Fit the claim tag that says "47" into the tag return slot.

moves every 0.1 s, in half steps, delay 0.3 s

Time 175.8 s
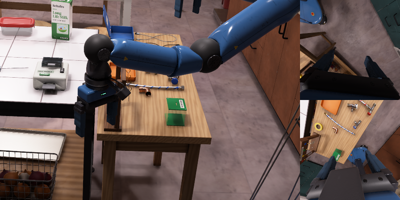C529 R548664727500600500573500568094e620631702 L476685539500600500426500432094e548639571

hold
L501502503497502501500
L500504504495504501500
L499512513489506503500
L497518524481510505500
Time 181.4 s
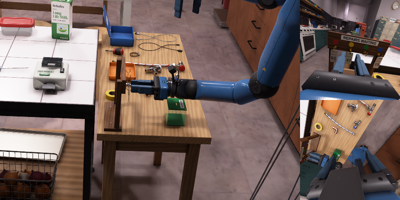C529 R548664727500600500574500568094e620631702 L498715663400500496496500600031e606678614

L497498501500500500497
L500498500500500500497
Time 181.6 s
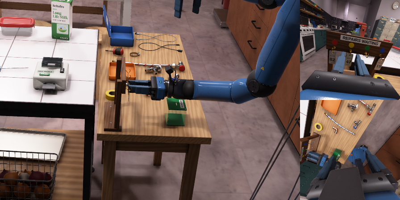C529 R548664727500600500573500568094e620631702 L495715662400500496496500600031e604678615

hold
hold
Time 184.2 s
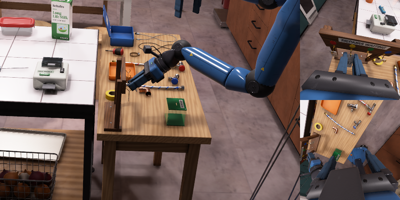C529 R549664727500600500574500568094e620631702 L497715662427569496495500600020e603678614

L505498499502500466500
L504496500503500469500
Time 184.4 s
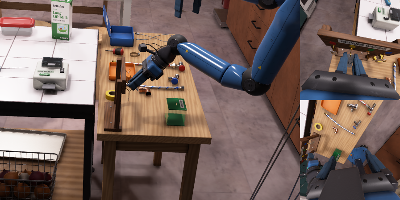C529 R548664727500600500574500568094e620631702 L498715663436577497495500600020e600677616

L503494499503498469500
L504496500501500468500
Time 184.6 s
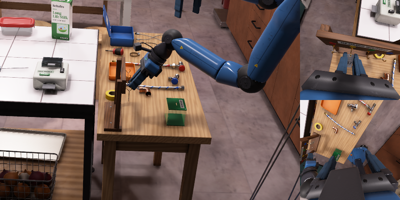C529 R549664727500600500574500568094e620631702 L498715662446584497495500600020e596676618

L504496500501500468500
L502496501503500469500
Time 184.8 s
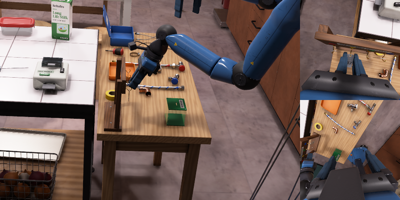C529 R548664727500600500574500568094e620631702 L499714663456590498495500600020e592674619

L503494499503500469500
L503494499502500471500
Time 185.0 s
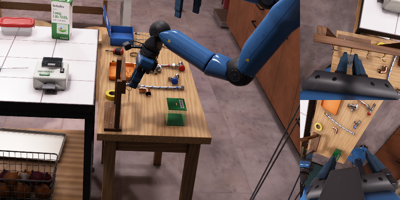C529 R548664727500600500574500568094e620631702 L499714663468595498495500600020e587672621

L503494499502500473500
L502494501502500478500
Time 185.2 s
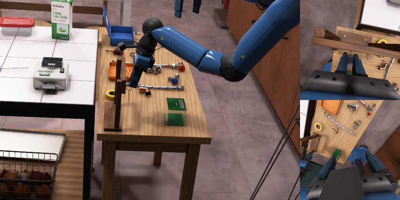C529 R548664727500600500574500568094e620631702 L500714663479598499495500600020e581670623

L500496500501500479500
L501496498500500481500
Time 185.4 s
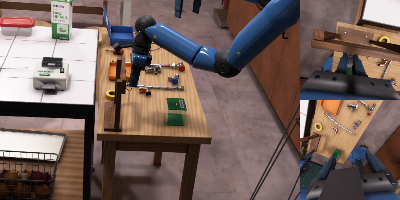C529 R548664727500600500574500568094e620631702 L500713663490600500495500600020e576667625

L501496498502500485500
L500494500502500489500
